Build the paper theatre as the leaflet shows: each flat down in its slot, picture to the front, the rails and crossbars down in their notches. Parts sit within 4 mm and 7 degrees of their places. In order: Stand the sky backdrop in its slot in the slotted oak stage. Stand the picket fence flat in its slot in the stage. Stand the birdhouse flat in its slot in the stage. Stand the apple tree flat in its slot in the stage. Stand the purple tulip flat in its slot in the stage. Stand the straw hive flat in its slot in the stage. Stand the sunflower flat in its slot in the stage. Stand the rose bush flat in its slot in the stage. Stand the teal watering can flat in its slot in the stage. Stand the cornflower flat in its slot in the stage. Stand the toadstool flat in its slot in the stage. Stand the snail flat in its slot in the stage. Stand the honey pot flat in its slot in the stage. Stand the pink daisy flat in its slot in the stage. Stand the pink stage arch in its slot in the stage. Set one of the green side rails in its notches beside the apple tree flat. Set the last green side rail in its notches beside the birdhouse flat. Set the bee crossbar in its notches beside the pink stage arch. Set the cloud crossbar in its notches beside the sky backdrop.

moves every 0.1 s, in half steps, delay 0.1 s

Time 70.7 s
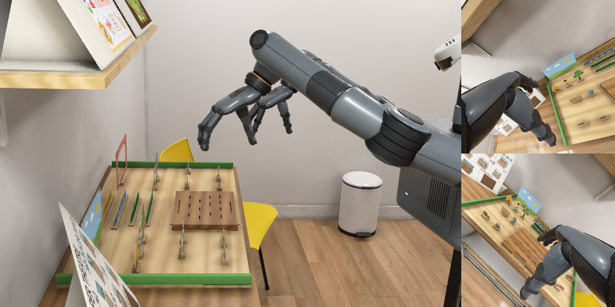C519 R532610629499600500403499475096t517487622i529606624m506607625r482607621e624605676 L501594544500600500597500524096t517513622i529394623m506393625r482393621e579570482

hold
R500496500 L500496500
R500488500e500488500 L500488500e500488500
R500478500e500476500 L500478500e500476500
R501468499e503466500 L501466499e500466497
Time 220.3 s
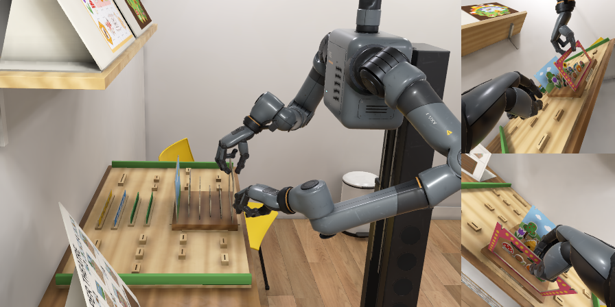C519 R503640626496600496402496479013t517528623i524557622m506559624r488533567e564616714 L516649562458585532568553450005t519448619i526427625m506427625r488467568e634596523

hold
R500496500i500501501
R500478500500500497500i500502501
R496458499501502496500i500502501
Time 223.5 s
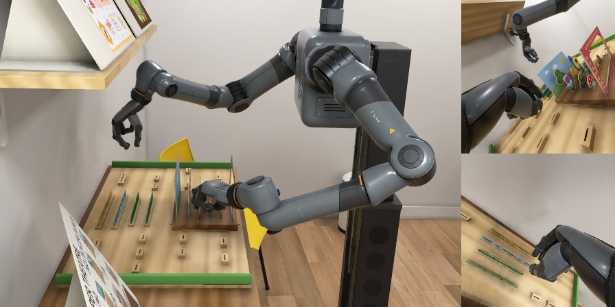C519 R426624633518598500402518497015t517528623i525559625m506559624r488533567e509599693 L489649568461585534565552445005t519448619i526427625m506427625r488467568e606596522

hold
hold
R484510501
hold
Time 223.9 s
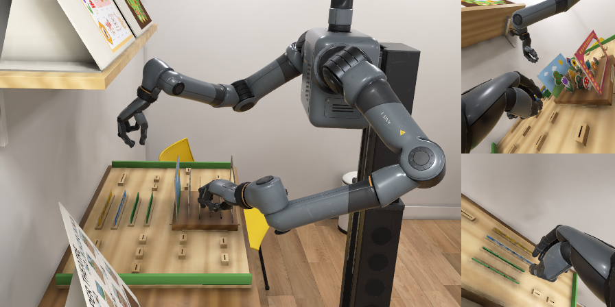C519 R429622632516599500401516497015t517528623i525559625m506559624r488533567e510599692 L492649568459585534565553445005t519448619i526427625m506427625r488467568e607596522

hold
L510496499
hold
R496510499
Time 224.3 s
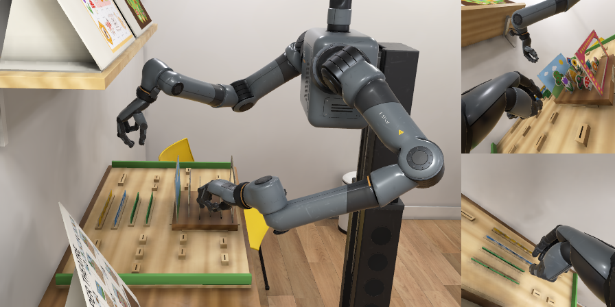C519 R430622632516599500401516497015t517528623i525559625m506559624r488533567e509599692 L492648568459585534565553445005t519448619i526427625m506427625r488467568e606596522

R496528493
R500546486500498500500
R504562479500496500500
R506574475500496500500
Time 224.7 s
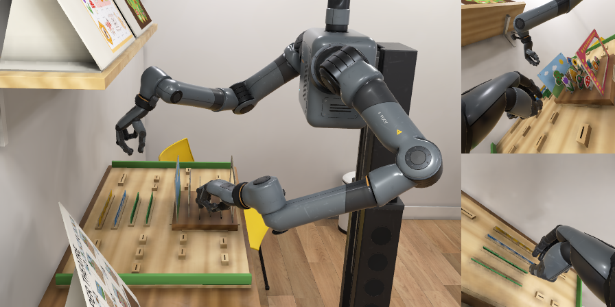C519 R429630630517599500401517496015t517528623i525559625m506559624r488533567e510600691 L491649568460585534565553445005t519448619i526427625m506427625r488467568e606596522

R503582475500496500500 L500500500
R500588475499496501500
R500584477499496501500
R503574480499496501500
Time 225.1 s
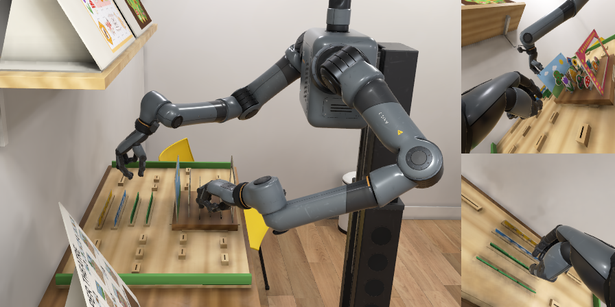C519 R429648625517599501402517493015t517528623i525559625m506559624r488533567e513604687 L491649568460585534565553445005t519448619i526427625m506427625r488467568e606596522

R504562484
R503550486499498501500
R501538490
R500524494500498500500
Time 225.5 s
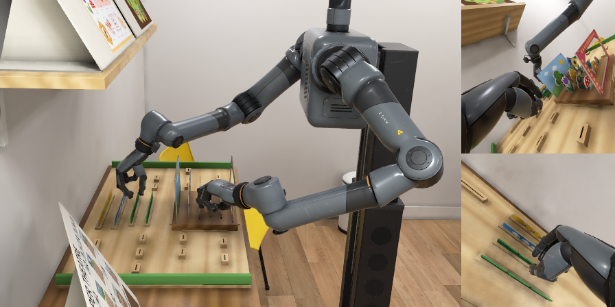C519 R430660621517599501402517491015t517528623i525559625m506559624r488533567e515606683 L492648568460585534565553445005t519448619i526427625m506427625r488467568e606596522

R499512499
hold
hold
hold
hold
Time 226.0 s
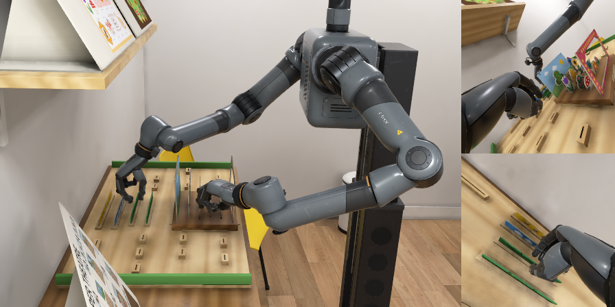C519 R429663621517599501402517490015t517528623i525559625m506559624r488533567e515606681 L491649568460585534565553445005t519448619i526427625m506427625r488467568e606596522

R499508501
R496516501
R496522501501500501500
R497522500
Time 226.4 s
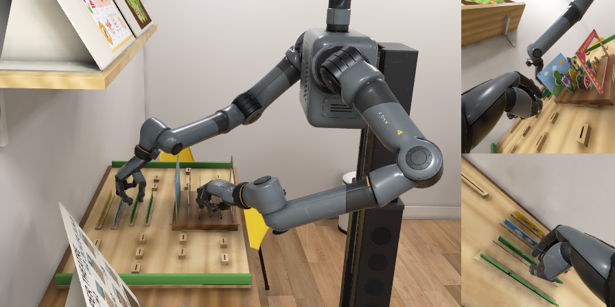C519 R429665621517599501402517491015t517528623i525559625m506559624r488533567e515606681 L491649568460585534565553445005t519448619i526427625m506427625r488467568e606596522

R500520500
R500514500
R501508501
hold
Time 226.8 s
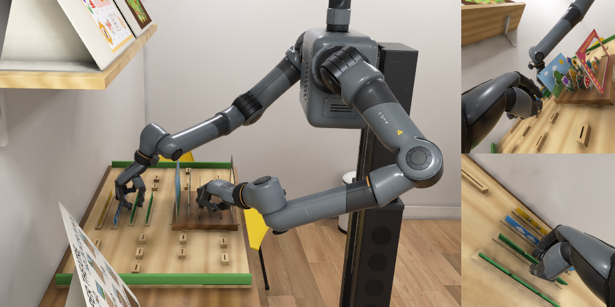C519 R429669621516599502402516491015t517528623i525559625m506559624r488533567e515606679 L491649568460585534565553445005t519448619i526427625m506427625r488467568e606596522

hold
hold
R500500500t500510500i499489495m500489494
hold
Rt500509500i499490495m500490494
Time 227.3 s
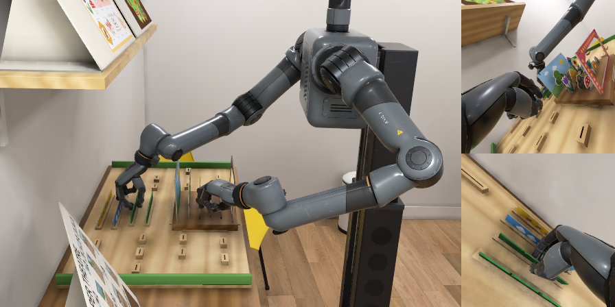C519 R429669621516599502402516491004t517532624i524552622m506553621r488533567e516607679 L491649568460585534565553445005t519448619i526427625m506427625r488467568e606596522

Rt500506500i499491495m500490493
Rt500510499i499490494m500490493
Rt501515497i499490494m500491493
Rt501520495i499490494m500491493
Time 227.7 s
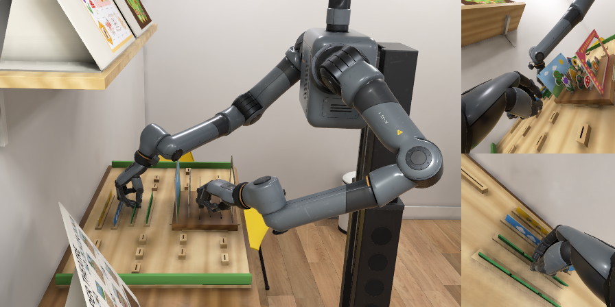C519 R428669621516599502402516491000t516533625i524547619m506547617r488533567e516607679 L491649568460585534565553445005t519448619i526427625m506427625r488467568e606596522

Rt502524493i499490494m500491493
hold
hold
R500500500500500494500
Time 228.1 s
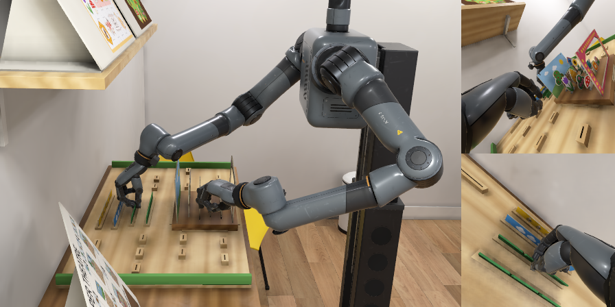C519 R429669621516599502402516491000t516534625i524547618m506548617r488533567e516607679 L491649568460585534565553445005t519448619i526427625m506427625r488467568e606596522

R497494500500500489500
R499474499500500492500e484484501
R503450494
R514432483
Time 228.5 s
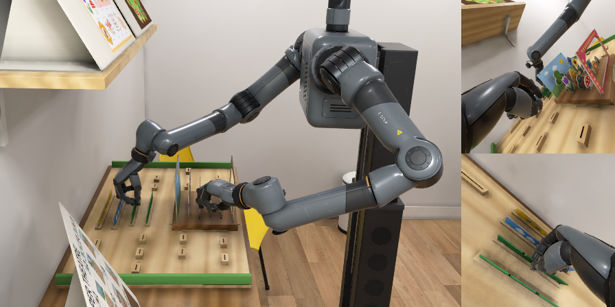C519 R428665620521598502403521491000t516534625i524547618m506547617r488533567e513604678 L491649568460585534565553445005t519448619i526427625m506427625r488467568e606596522

R521420470e487486513
R530416459501498499500e480478511
R535422456501494499500e479474510
R531440463500482500500e484480510
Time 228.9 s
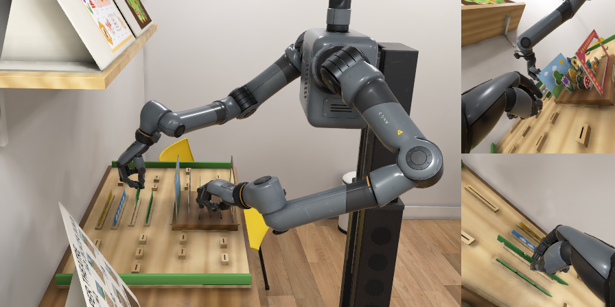C519 R434649614521598502403521489000t516534625i524547618m506547617r488533567e511602682 L492649568460585534565553445005t519448619i526427625m506427625r488467568e606596522

R524456473500472500500e490486510
R523464480499466499500
R524466479499464499500
R524468479500466500500
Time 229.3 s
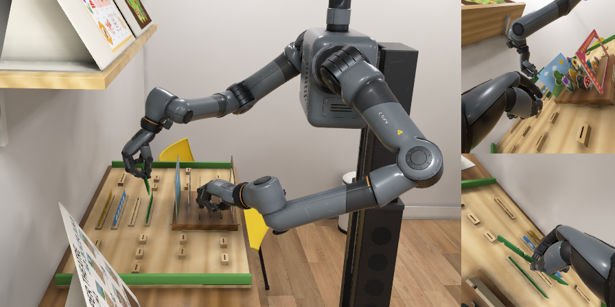C519 R440639608520598506407521469000t516534625i524547618m506547617r488533567e509599684 L491649568460585534565553445005t519448619i526427625m506427625r488467568e606596522

R527470479500466500500
R528470480499466499500
R530470482499466499500
R533472482500464500500
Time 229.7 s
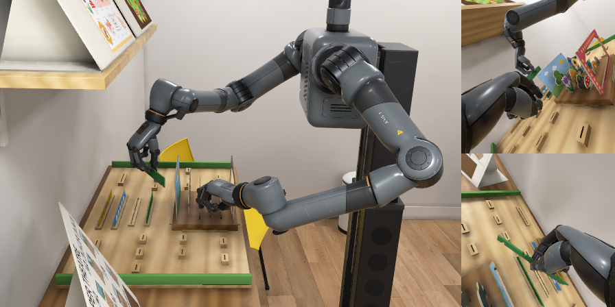C519 R446632603517598511418521446000t516534625i524547618m506547617r488533567e508597686 L491649568460585534565553445005t519448619i526427625m506427625r488467568e606596522

R534474483499464501500
R535476484497466500500
R538480484499466499500
R540482486500466500500
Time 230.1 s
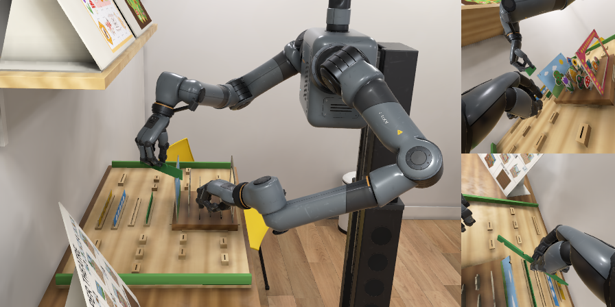C519 R453627600513598514435519426000t516534625i524547618m506547617r488533567e507596687 L491649568460585534565553445005t519448619i526427625m506427625r488467568e606596522

R542484489500466500500
R542488492500466500500
R544492493500466500500
R545496494499466499500
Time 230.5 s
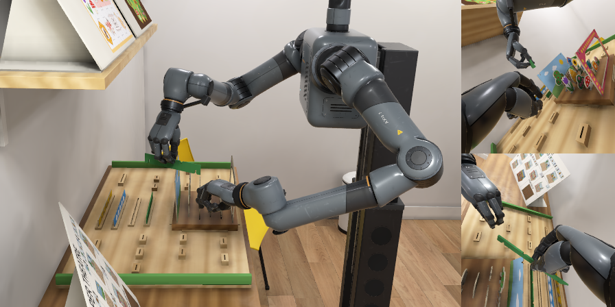C519 R462624598508598518456519412000t516534625i524547618m506547617r488533567e507595689 L491649568460585534565553445005t519448619i526427625m506427625r488467568e606596522

R547498496499464499500
R545502497500466500500
R545504500500466500500
R545508503500466500500
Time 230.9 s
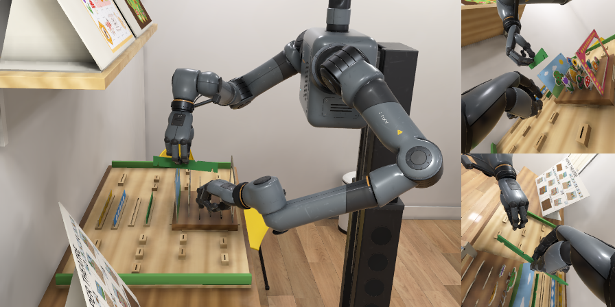C519 R472624597503598519481519404000t516534626i524546618m506547617r488533567e507596691 L491649568460585534565553445005t519448619i526427625m506427625r488467568e606596522

R545510503500466500500
R544514504499468499500
R541516504499472499500
R535516504501484499500
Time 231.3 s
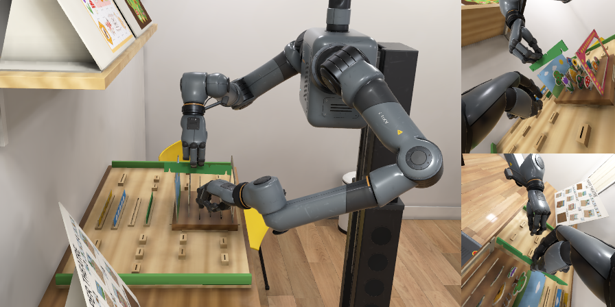C519 R481627598498598518505518402000t515533626i523544617m506546616r488533567e509597693 L491649568460585534565553445005t519448619i526427625m506427625r488467568e606596522

R530512504
R517506503
hold
R500500500
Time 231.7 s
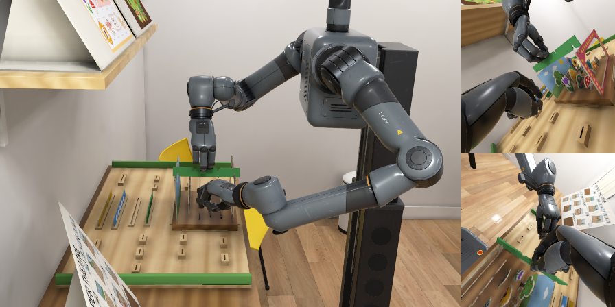C519 R487629598497598519510519402000t515533626i523544617m506546616r488533567e510599695 L492648568460585534565553445005t519448619i526427625m506427625r488467568e606596522

hold
hold
R496500499497502497500
R490500499497504494500
R487502499499504493500
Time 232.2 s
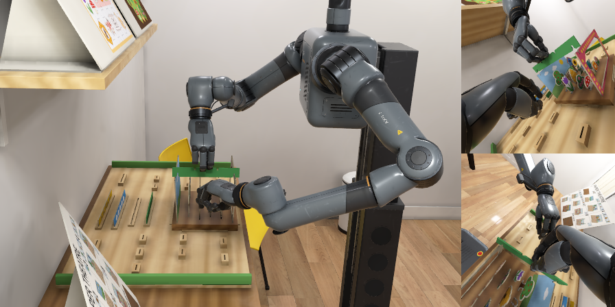C519 R486629598499598518509518402000t515533626i523544617m506546616r488533567e510599695 L492648568460585534565553445005t519448619i526427625m506427625r488467568e606596522

R487502496499504493500
R490504496499502493500
R496508499
R499510501500502497500
